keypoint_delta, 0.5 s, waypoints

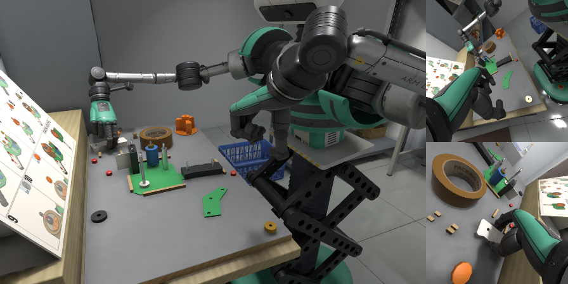R -346 400 834, -10 99 -6, 48 0 -87, 30, tips 15 24 124, 24 69 125, 6 69 125, -10 40 61, -21 40 56. L 84 228 433, -1 100 0, 52 0 -85, 24, tips 16 -20 106, 16 -74 108, 6 -43 74, -10 -40 66, -22 -39 60. Base. Camera 440, 0 43 90, 100 1 0

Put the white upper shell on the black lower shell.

R520400490507500487493500513t502524493i499487497m500489496r500500497l500501497 L501501499497500505502500497t500500500i500500500m500500500r500500500l500500499 B500500500
